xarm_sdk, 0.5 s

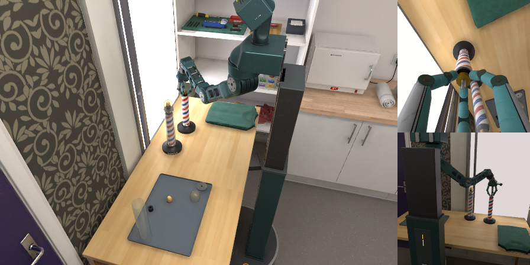R 499 -423 305, 0 -1 -100, -59 81 -1, 27, tips 0 -22 152, 19 11 152, -19 11 152. Base. Camera -56 1059 1271, 23 -73 -64, -96 -29 -1
arm.set_servo_cartesian([499.4, -423.1, 305.1, -179.6, -0.1, -143.9])
arm.set_gripper_position(155)
arm.move_thumb(0.0, -22.4, 152.4)
arm.move_index(18.6, 10.7, 152.4)
arm.move_middle(-18.6, 10.7, 152.2)
base.move(0.0, 0.0, 0.0)

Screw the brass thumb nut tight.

arm.set_servo_cartesian([499.5, -422.4, 305.0, -180.3, 0.2, -192.1])
arm.set_gripper_position(52)
arm.move_thumb(0.0, -13.2, 148.5)
arm.move_index(7.0, 3.8, 146.3)
arm.move_middle(-6.7, 4.2, 146.4)
